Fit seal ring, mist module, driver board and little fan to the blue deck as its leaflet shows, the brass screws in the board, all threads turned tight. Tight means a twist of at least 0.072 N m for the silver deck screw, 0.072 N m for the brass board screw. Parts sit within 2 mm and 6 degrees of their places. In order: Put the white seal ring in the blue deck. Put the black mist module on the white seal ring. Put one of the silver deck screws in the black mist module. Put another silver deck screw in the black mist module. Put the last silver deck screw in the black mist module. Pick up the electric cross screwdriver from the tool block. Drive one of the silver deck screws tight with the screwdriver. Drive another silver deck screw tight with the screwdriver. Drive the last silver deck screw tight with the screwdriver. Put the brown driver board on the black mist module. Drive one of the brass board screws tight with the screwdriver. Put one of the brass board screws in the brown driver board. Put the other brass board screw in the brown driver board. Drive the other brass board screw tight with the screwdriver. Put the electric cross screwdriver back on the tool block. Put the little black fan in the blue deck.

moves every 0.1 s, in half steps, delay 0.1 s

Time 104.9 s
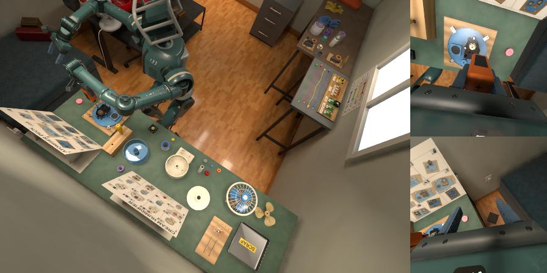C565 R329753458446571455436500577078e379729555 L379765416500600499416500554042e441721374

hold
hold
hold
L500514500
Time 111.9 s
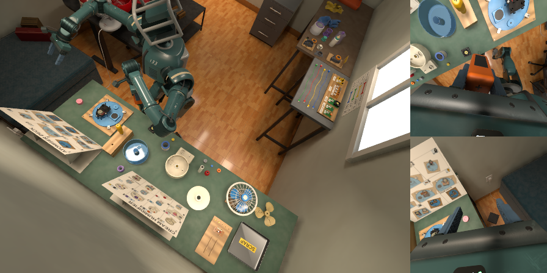C565 R330753456446571454436500577078e379729554 L448743403500600498471501596042e490709345

B501511514
B501514517
B502516520
B502518523
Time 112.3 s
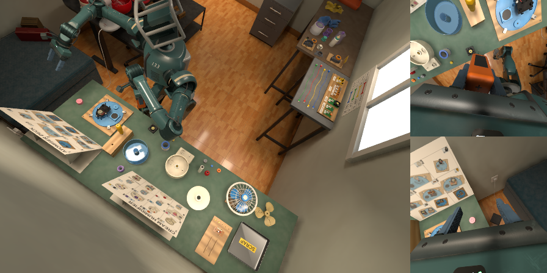C565 R333753445448571452432500574078e378729545 L454743397500600498467501594042e497709341

B502521526
B501523529
B502525531
B502527534
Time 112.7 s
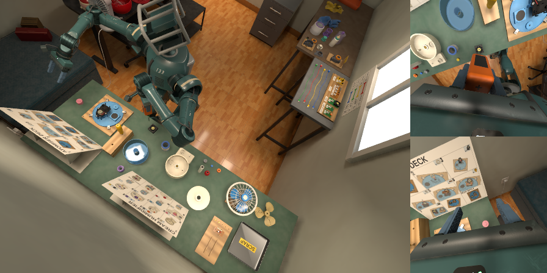C565 R340753424452571448427500568078e377729529 L464743386500600498459501591042e511709334

B502529537
B502531539
B502533540
B502535543
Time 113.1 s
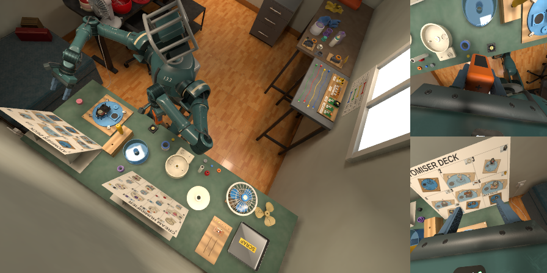C565 R352753397458571443420500559078e377729506 L480743373500600498450501586042e531709327

B502535545
B503536546
B503538547
B503540549
